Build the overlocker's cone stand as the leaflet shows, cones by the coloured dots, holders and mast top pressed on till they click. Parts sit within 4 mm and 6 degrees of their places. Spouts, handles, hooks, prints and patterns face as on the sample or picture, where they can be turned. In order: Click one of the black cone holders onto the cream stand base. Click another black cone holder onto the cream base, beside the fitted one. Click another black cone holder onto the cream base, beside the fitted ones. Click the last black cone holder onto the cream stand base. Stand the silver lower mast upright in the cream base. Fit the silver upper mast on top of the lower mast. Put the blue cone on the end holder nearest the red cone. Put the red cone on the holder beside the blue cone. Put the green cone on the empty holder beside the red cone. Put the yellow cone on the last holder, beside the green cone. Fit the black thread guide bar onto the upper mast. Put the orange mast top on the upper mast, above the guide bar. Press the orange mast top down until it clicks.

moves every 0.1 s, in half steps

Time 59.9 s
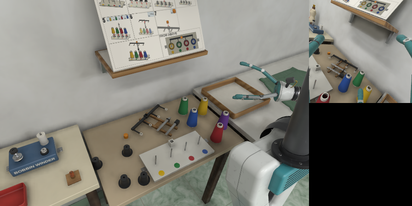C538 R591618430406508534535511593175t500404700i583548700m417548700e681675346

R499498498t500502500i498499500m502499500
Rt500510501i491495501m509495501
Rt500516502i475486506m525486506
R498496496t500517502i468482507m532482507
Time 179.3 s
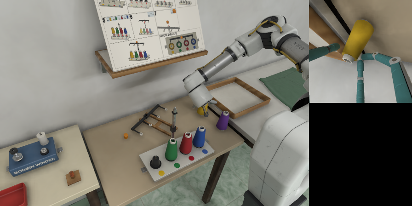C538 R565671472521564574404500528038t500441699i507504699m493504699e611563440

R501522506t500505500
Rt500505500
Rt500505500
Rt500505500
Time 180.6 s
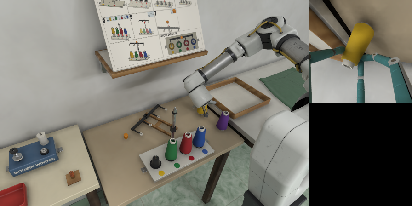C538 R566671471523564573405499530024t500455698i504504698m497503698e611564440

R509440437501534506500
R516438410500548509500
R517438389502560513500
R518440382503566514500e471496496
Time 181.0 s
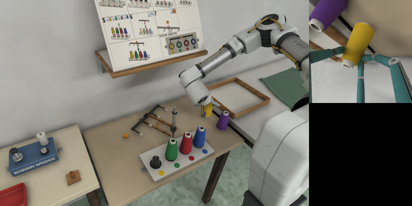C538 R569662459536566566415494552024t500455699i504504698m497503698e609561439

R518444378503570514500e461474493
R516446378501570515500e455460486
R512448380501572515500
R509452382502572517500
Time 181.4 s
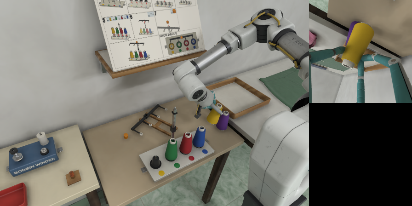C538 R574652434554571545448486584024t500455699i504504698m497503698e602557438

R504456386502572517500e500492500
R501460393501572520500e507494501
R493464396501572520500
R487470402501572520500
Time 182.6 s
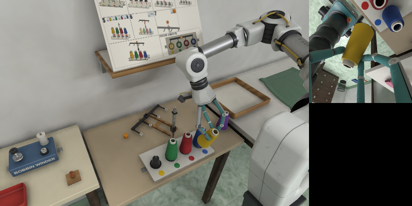C538 R561643386540590480565488575024t500455699i504504698m497503698e610558439

R434488448496572520500
R431488454494572519500
R429488459491570518500
R429492464488570517500e535514503
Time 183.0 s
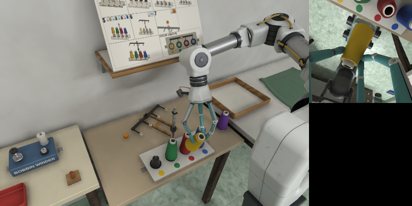C538 R546641376514592463593500536024t500455699i504504698m497503698e614561440

R429494473487570513500
R431498478484570512500
R432502484481570512500
R435506490479568512500
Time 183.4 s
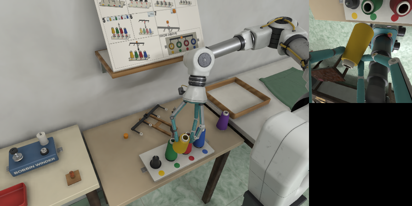C538 R532641372490588453599508494024t500455699i504504698m497503698e619564440

R440510496478568513500
R443516501477568511500
R447522506474568511500e550538498
R448526508474568511500
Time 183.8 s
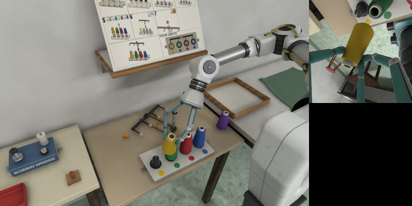C538 R520644372465579450588510453024t500455699i504504698m497503698e626570441

R451530509474566511500
R452534510474566511500
R453540514474566511500
R457544512476562510500
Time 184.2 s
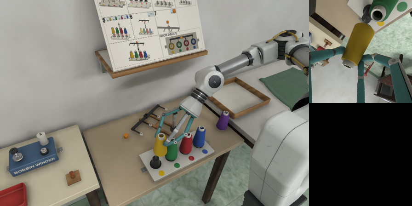C538 R511649375442569457562504422024t500455699i504504698m497503698e631576440

R470536508481544507500e498502501
R483526502489526505500e496502500
Re502504499
hold
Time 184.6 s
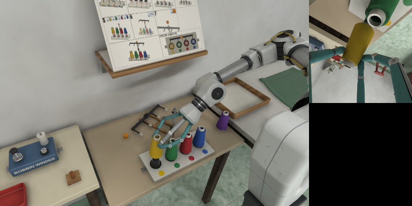C538 R507654377433564463549500413024t500455699i504504698m497503698e630576440

hold
R498498496
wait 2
R497500495499500498500
R497504495498500496500
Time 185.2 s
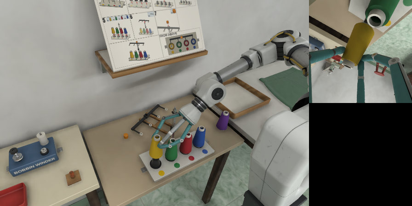C538 R507654377433564463549500413024t500455699i504504698m497503698e630576440

R496508496
R497510495
R497518495501500497500
R500528496
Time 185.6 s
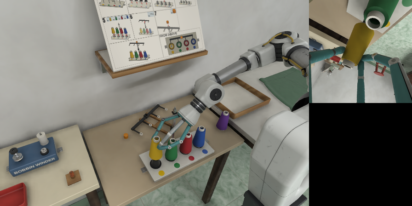C538 R507656376434565462549498413024t500455699i504504698m497503698e628577440

R498540496
R499548498
R501548497
R501544497
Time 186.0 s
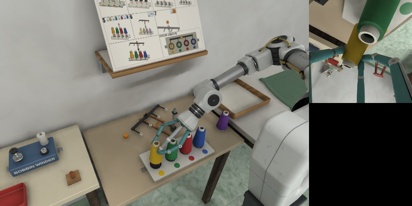C538 R507664376435566462549498413024t500455699i504504698m497503698e627582440

R500534496
R500526496e501520497
R498516496e502512499
R498510496e504510498
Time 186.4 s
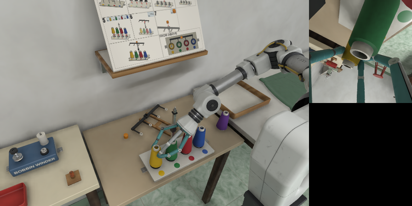C538 R507669376435566462549498413024t500455699i504504698m497503698e626585440

R498504496e504508498
Re506506499
hold
hold
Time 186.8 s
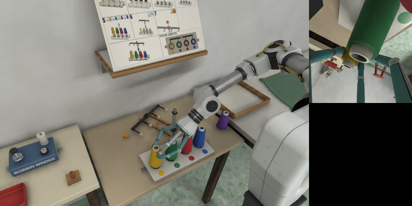C538 R507670377435566462549498413024t500455699i504504698m497503698e626586440

hold
Rt500486500i507502500m492503501
Ri508503501m492504501
Rt500486500i509504501m492504501
Rt500491500i507503502m495503502
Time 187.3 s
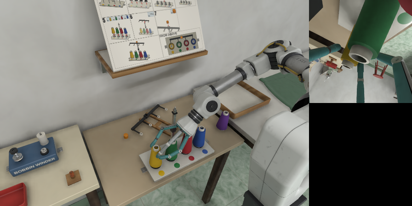C538 R507670377435566462549498413043t500442699i511507699m489506699e626586440

Rt500497501i503501501m497502501
Rt500500501
hold
Rt500501500
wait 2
R509490500
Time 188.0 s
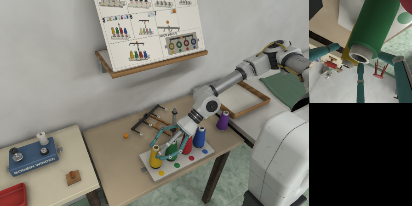C538 R507670377435566462549498413049t500440700i514508700m486508700e626586440

R517480503
R522464500503500501500
R522452491505502502500
R514438464511502504500e506456504
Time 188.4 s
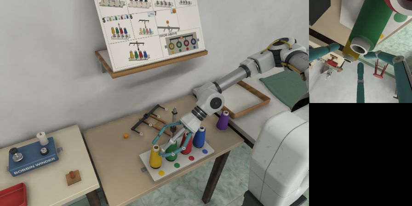C538 R509666377435566463549499413049t500440700i514508700m486508700e630582440

R505432442513502505500e495474503
R497426430514504506500e494504501
R499428434512508510500e496520497
R508436458507510514500
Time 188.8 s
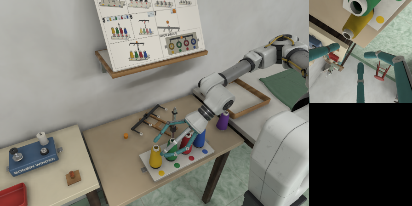C538 R511655369432566469547507412049t500440700i514508700m486508700e629581440

R526450485499512516500
R546468522489514519500
R566480548482514522500e652490465
R577492567478514524500e659460457
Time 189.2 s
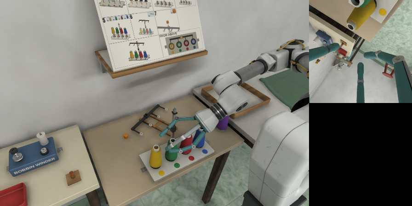C538 R515646368423558473539510409049t500440700i514508700m486508700e645584437

R581494574477516525500e630424456
R578496577478520524500
R576494574482524522500
R576492563488528521500
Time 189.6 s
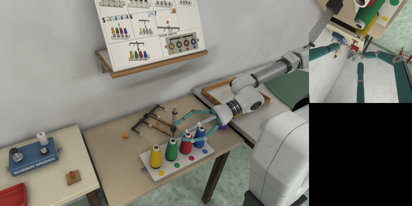C538 R530644384412541476527501404049t500440700i514508700m486508700e667573429

R575488552493530521500
R571486545496532520500
R566484543499534516500
R553486539500528513500
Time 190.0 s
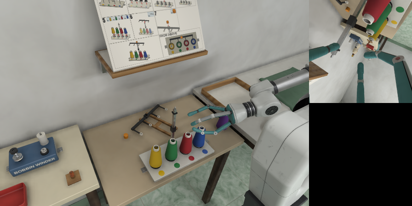C538 R541642393405531490511500401049t500440700i514508700m486508700e688576414

R538490532500522509500
R520494519
hold
hold
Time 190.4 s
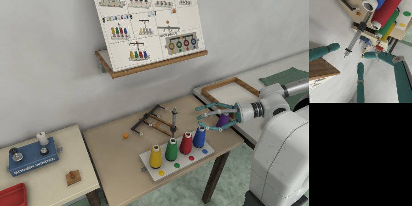C538 R548640400403526501499500400049t500440700i514508700m486508700e695577407

hold
hold
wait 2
R492502493
hold
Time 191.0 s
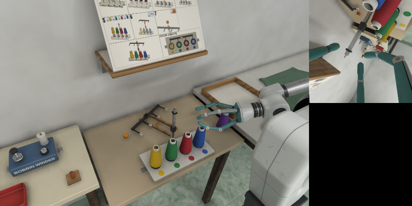C538 R548640400403526501499500400049t500440700i514508700m486508700e695577407

hold
hold
R480504492497504504500
R463508487495508507500
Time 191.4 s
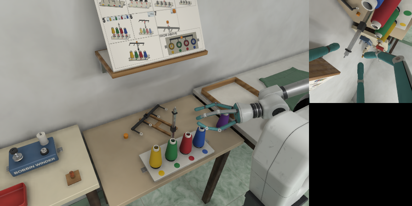C538 R547640400403526501498499400049t500440700i514508700m486508700e694578408

R439512485489516510500
R422516487484524512500
R413516491480528510500
R411514497478532504500
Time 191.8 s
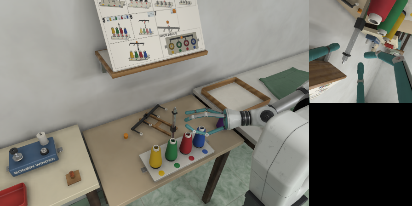C538 R534643399403520511486488402049t500440700i514508700m486508700e683591416

R417506503475532499500
R425500506473532495500
R434494510472530494500
R441492516471530492500
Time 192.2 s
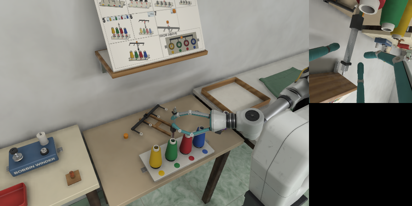C538 R521643401407526525468473409049t500440700i514508700m486508700e666603424

R445488520472530489500
R449486523473528486500e415506535
R452484524472528485500e415496535
R455484527472528485500e416486533
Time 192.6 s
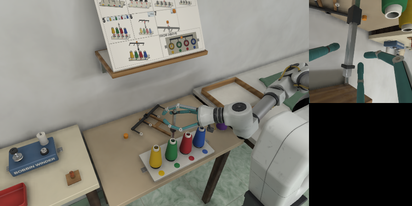C538 R513642406414538535451462421049t500440700i514508700m486508700e650606430

R459482529474528484500
R462482532476528483500
R464482536478530482500
R465480537478532482500
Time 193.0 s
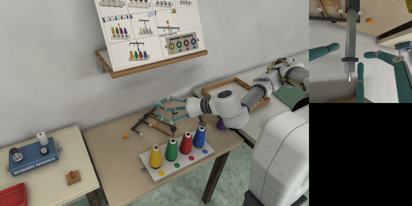C538 R507641412424550541437457435049t500440700i514508700m486508700e635602435

R467482541480532483500
R468484543485534483500e420468515
R469488546490536485500e419472511
R471490545496538487500e413478505
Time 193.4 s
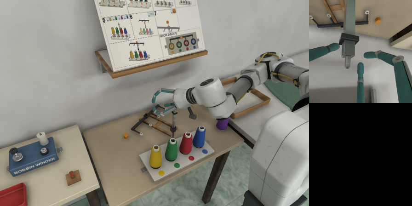C538 R502639422440562550420459456049t500440700i514508700m486508700e620597437

R474494546501540488500
R477496545507540488500
R480502545513538489500
R481508543515538490500
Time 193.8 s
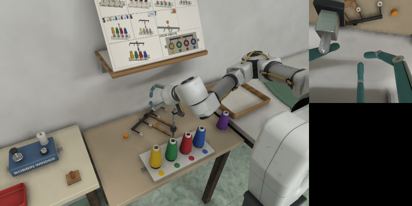C538 R499639431458563565409467474049t500440700i514508700m486508700e605596436

R483512542516536492500
R485516541518536491500
R486522540518536491500
R486526540518536491500e433514473
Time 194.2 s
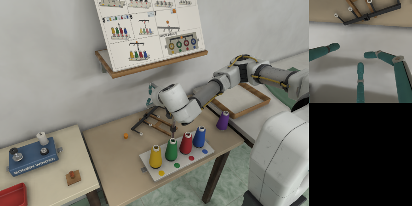C538 R498642440477558578404473492049t500440700i514508700m486508700e592599432

R485532541514538493500e434516470
R482538545512538492500e434518466
R480546545503538492500e439524463
R477550545493538495500e444524463
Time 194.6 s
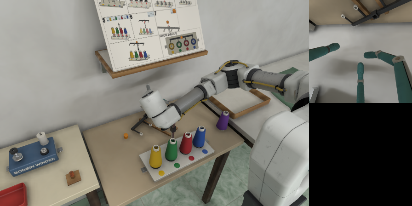C538 R496649448499554584403478513049t500440700i514508700m486508700e580602426

R477552540483534497500e450520467
R477552536477530498500
R477550531470526499500
R478548528468522502500
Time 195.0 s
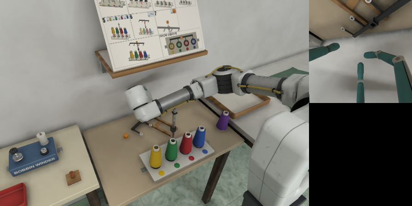C538 R494658454514564576407482532049t500440700i514508700m486508700e572605420

R477546525466520503500
R478546524464518504500
R479546521462518505500
R480546519462516505500
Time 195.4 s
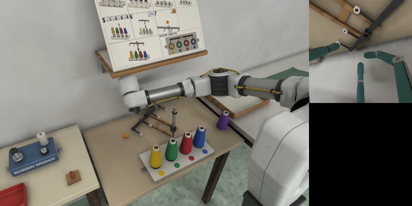C538 R490668457521579558412489546049t500440700i514508700m486508700e567606416

R482546518462516505500
R481548516465514506500
R486542512471512505500
R492534506482508504500
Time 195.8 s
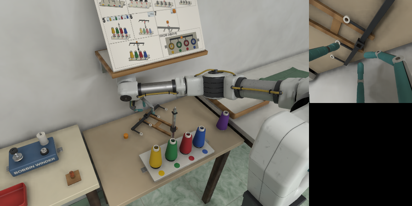C538 R487677459523590538417498556049t500440700i514508700m486508700e560605411

R496518502490504503500
hold
R499500498
hold
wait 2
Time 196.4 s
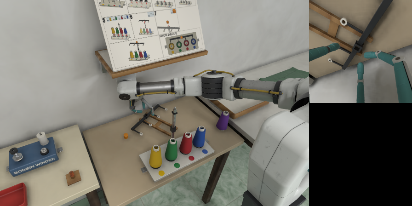C538 R487680459523591533418500557049t500440700i514508700m486508700e558605409

hold
hold
R504496500
hold
hold
R501496497
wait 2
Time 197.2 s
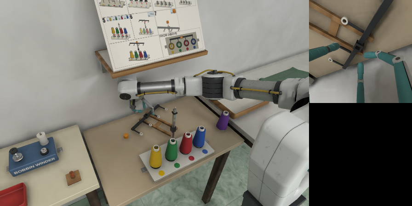C538 R487680460523591534418500557049t500440700i514508700m486508700e559605410

R500506496t500504500i495498500m504497500
R500516496t500505500i495497500m505497500
R499526494t500505500i495497500m505497500
R500530496t500505500i497498500m503498500
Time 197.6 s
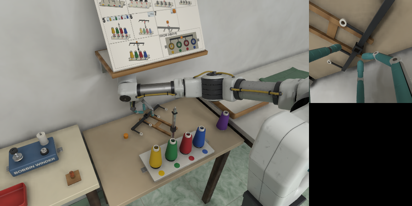C538 R487683459523591533418500557037t500445700i509505700m491505700e558606409

R500528496t500505500
R501524497t500505500
R501518497t500505500
R501512497500498500500t500505500
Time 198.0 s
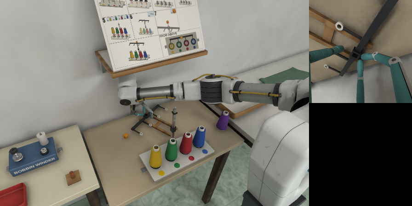C538 R487687459523591533418500557032t500451700i507504700m492504700e557608407

R501506497t500505500
Rt500505500
Rt500505500
Rt500505500
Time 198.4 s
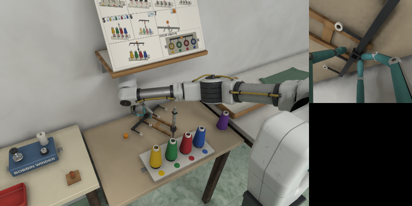C538 R487688459523591534417500556027t500457700i507504700m492504700e557608407

Rt500505500
Rt500505500
Rt500505500
Rt500505500
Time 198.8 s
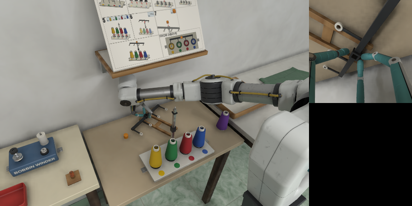C538 R487688459523591534417500556023t500464700i507504700m492504700e557608407

Rt500505500
Rt500505500
Rt500505500
Rt500505500
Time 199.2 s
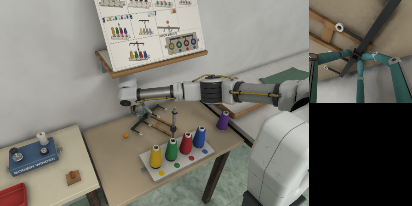C538 R487688459523591534417500556018t500471700i507504700m492504700e557608407

Rt500501500
Rt500510497i487492494m513493494
Rt500520493i475485487m525485487
R501496497t500528490i468480481m532481482
R500490496i469481482m531481482
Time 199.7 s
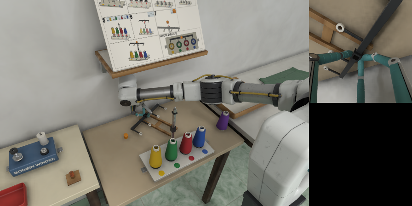C538 R487688459523591534417500556011t500474698i504503699m496503698e558608407

R501480493502500499500i469481482
R501462484502498495500e496482506
R500448469501496488500t500525492e490476503
R502438441499490476500e474472488
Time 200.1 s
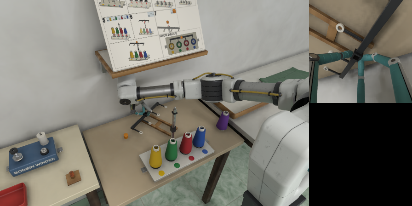C538 R487683457525591535417502555011t500475698i504503699m497504698e558606408

R503438411500486464500e459478467
R505434393503482456500e450482453
R510432388507482454500e448474452
R513424391509482455500e451440468
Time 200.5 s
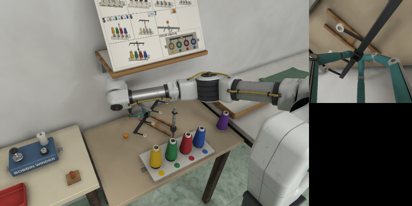C538 R490672442541583539414520547011t500475698i504503699m497504698e551603403

R522414400515486457500e449390483
R533402413519492462500e452352488
R546394426523500469500e458334483
R554388438524512486500e480342492
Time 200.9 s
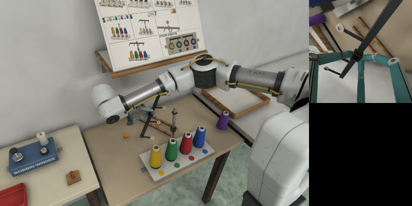C538 R495655427555567551417534544011t500475698i504503699m497504698e544581401

R558386445523522502500e500350500
R556396455520530517500e518358509
R551408464514536529500e533372517
R548420470508538534500e545376518
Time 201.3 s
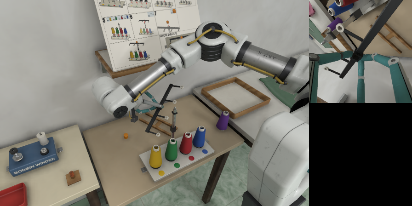C538 R504639419558562552422525557011t500475698i504503699m497504698e546556402

R546432475502538537500e557390525
R546442480498536537500e566408534
R546450484494536537500e578428546
R545458487489534537500
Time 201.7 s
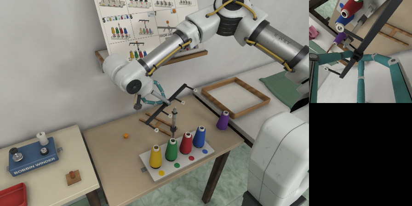C538 R511629415553574542432508573011t500475698i504503699m497504698e557538407

R546464489486534536500
R545472491484532535500
R543482492482530531500
R532496493486522525500
